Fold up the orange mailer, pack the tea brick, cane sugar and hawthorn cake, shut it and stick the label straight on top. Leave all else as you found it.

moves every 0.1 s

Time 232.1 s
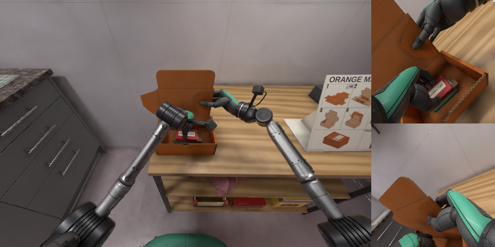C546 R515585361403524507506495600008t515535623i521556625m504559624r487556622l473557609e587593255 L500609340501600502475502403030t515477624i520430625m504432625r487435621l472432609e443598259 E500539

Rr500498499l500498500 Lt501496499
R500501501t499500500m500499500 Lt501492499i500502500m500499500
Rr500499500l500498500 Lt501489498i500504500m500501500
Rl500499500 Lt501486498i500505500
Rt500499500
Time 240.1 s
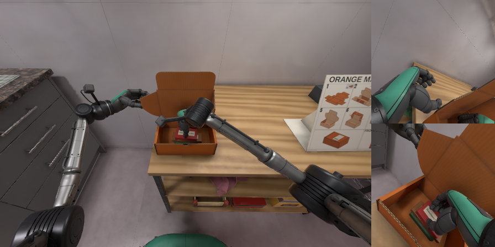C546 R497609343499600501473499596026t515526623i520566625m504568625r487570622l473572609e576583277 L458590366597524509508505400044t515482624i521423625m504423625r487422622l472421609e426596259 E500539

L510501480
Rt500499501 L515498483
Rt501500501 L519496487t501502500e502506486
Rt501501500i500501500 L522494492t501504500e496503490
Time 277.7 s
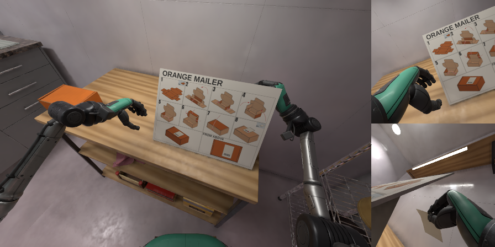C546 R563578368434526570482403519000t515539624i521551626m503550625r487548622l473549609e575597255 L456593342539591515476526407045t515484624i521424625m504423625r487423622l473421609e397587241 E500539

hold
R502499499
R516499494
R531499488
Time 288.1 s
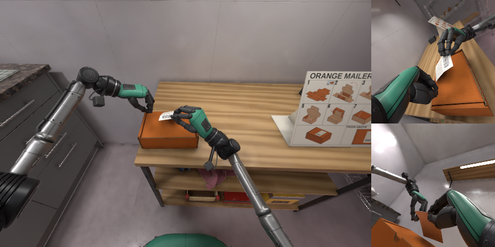C546 R489590342417523550481403513000t515539624i521551625m504550625r487548622l473549609e562605239 L461594356524597510410525465000t515458624i521447625m504450625r487449621l473447609e405576270 E500539

R500500500
R500501499499500503500
R499501499498501506500
R499502498498501506500
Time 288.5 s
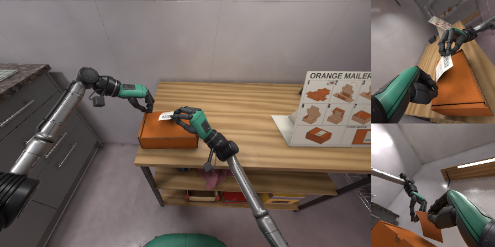C546 R488590342416519550487402515000t515539624i521551625m504550625r487548622l473549609e559605238 L461594356524597510410526465000t515458624i521447625m504450625r487449621l473447609e405576270 E500539

R499502498497501506500
R499504499494501505500
R500505500490501503500
R500506499489501502500
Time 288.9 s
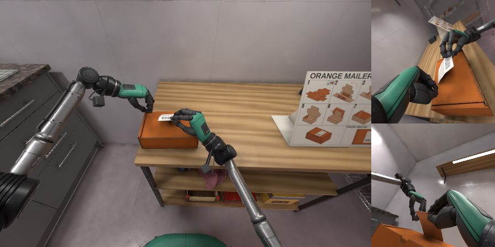C546 R488592341415519550492403524000t515539624i521551625m504550625r487548622l473549609e557605235 L461594356524597510410526465000t515458624i521447625m504450625r487449621l473447609e405576270 E500539

R500506499488501501500
R500506499487500501500
R500506500487500501500
R500507500486500500500e520497501
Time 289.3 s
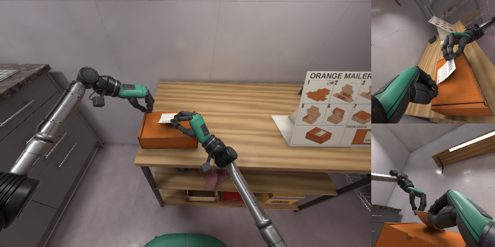C546 R488595341415528546494410544000t515539624i521551625m504550625r487548622l473549609e562605234 L461594356524597510410526465000t515458624i521447625m504450625r487449621l473447609e405576270 E500539

R500506500487500500500e522496503
R500503500492500500500e514498502
R500501499
hold
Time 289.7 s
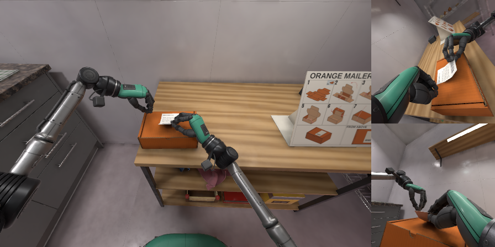C546 R488597341416532543494415553000t515539624i521551625m504550625r487548622l473549609e567604234 L461594356524597510410525465000t515458624i521447625m504450625r487449621l473447609e405577270 E500539

hold
R500499500 L521505502
L543510505
L553512505499501500500
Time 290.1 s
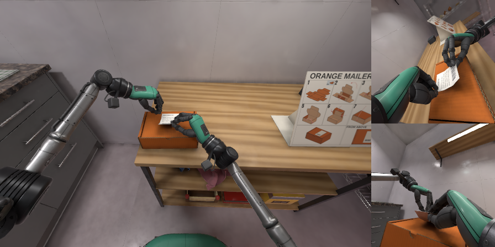C546 R488597341416532543494415553000t515539624i521551625m504550625r487548622l473549609e567605234 L473597358524597509410525465000t515458624i520447625m504450625r487449621l473447609e410578272 E500539

L549511505
Rt502511496m500499499r501498499 L531511503
L510511500501500499500
L500510499
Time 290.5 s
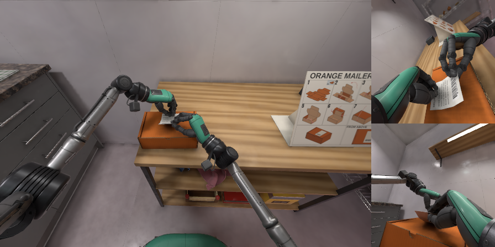C546 R488597341416532543494415553000t515539624i521551625m504550625r488548621l473549609e567604234 L484602359524597509410526466000t515458624i521447625m504450625r487449621l473447609e417580275 E500539

L499510500
L500508500t501495499i500503499
L500507500t501492498i500506498m500502499
Lt501491497i500507498
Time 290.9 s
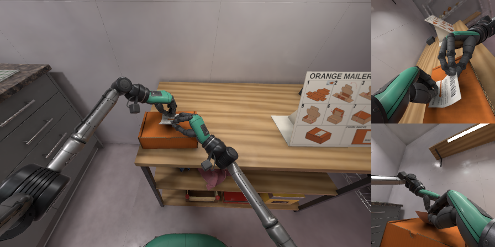C546 R488597341416532543494415553000t515539624i521551625m504550625r488548621l473549609e567605235 L483602359525596509410527466000t515456623i521446625m504450625r487449621l473447609e417580275 E500539

hold
Rt501509498i500494498m500499500r500499500
Rt500503499i500498499r500499500 Lt501493497i499506497
Rt500499500i500501500m500501500r500501500l500501500 Li499507497
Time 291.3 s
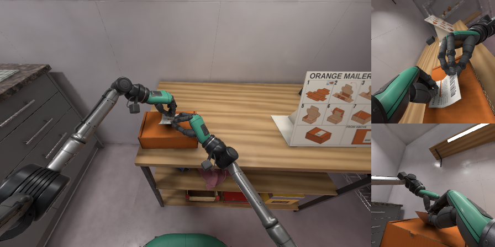C546 R488597341416532543494415552000t515539624i521551626m504550625r488548622l473549609e567605235 L483602359525596509410527466000t515455623i521446626m504450625r487449621l473447609e417580275 E500539

Rt500499500r500501500l500502500
Rt500498500i500502500m500503500r500503500l500503500
Rt500497500i500503500m500503500r500503500l500503500
Rt500494500i500508500m500508500r500508500l499507500
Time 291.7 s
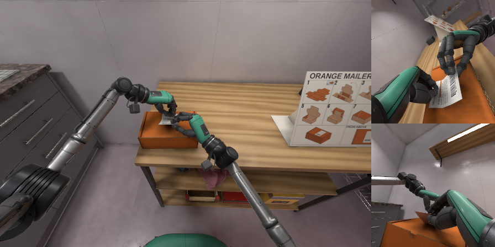C546 R488597341416532543494415553002t515536624i521553625m504553625r488551622l473552609e567605235 L483602359525596510410527466000t515455623i521446625m504450625r487449621l473447609e417580275 E500539

Rt501489499i500512500m500511500r500516501l499512500
Rt501488499r500513500l500510500
Rt501490499i500506500m500506500l500507500
Rl500505500
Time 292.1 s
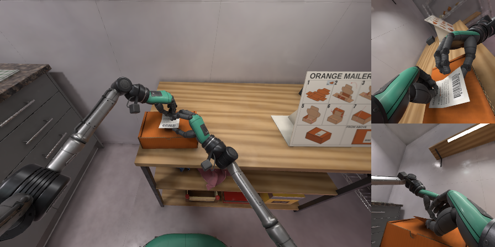C546 R488597341416532543494415553025t515524624i521564625m504563625r488564622l473563609e567605235 L484602359525596509410527466000t515455623i521446625m504450625r487449621l473447609e417580275 E500539

Rt501498500l500504500
hold
Rt501502501
Rt501503501
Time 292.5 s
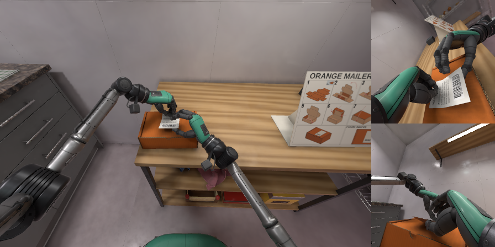C546 R488597341416532543494415552027t515522624i521564625m504564625r488565622l473567609e567605235 L484602359525596509410527466000t515455623i521446625m504450625r487449621l473447609e417580275 E500539

Rt501504501
Rt501503500
Rt501503500
hold
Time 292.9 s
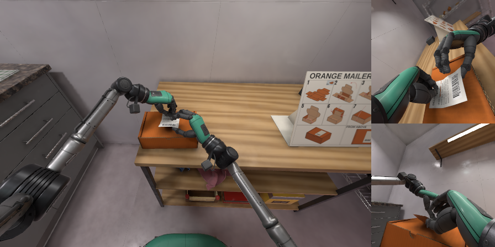C546 R488597341416532543494415553023t515526624i521564625m504564625r488565622l473567609e568605235 L483602359525596510410527466000t515455623i521446625m504450625r487449621l473447609e417580275 E500539

hold
Rt500501500
hold
R500501502
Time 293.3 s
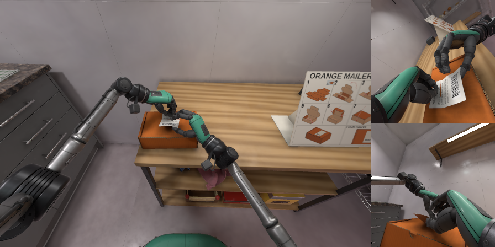C546 R488597341416532543494415553022t515528624i521564625m504564625r488565622l473567609e567605235 L483602359525596510410527466000t515455623i521446625m504450625r487449621l473447609e417580275 E500539

hold
R500500502
hold
Rt500499500
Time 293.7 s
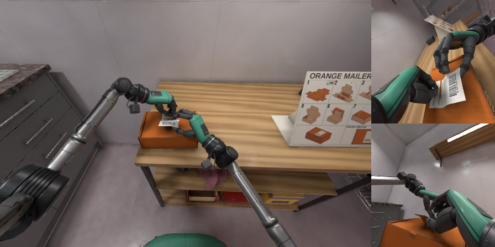C546 R488597341416532543494415553021t515528624i521564625m504564625r488565622l473567609e567605235 L483602359525596510410527466000t515455623i521446625m504450625r487449621l473447609e417580275 E500539

hold
R502500500
R504500498t499499500
R505500498
